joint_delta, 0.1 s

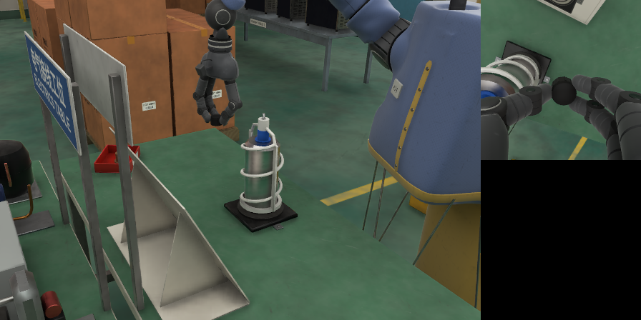R joints 136 23 -122 117 -62 30 -131, 656 -62 276, 3 -1 -100, 65 -76 3, 21, tips 0 -21 175, 15 23 177, -15 21 177. Torso joints 538. Camera 807 1102 720, -16 -88 -44, -98 17 1

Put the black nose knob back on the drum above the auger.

R543494519510501546390485t500526487i500477491m500478491
